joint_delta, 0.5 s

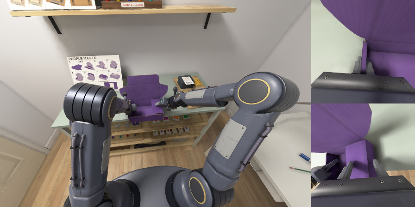R joints -5 25 0 113 24 11 -14, 529 -107 918, 52 40 -75, -2 -87 -48, 60. L joints -45 47 -42 106 24 5 -10, 570 114 865, 58 -1 -81, -2 -100 0, 9. Torso joints 456. Base. Camera 50 -11 1470, 67 -8 -73, -12 -99 0

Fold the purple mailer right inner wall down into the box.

R092659092468315444748500 L517499524509498466492499 B500500500
